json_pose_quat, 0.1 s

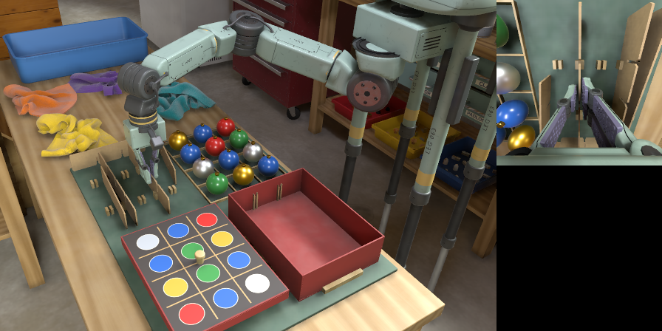R 784 -149 60, 0 0 -100, 100 1 0, 9. Base. Camera 1077 774 751, -43 -69 -58, -86 52 2
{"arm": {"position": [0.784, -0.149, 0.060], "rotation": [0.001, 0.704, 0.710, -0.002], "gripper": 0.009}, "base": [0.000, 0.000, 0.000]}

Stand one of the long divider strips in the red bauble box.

{"arm": {"rotation": [0.001, 0.705, 0.709, 0.000], "gripper": 0.000}}
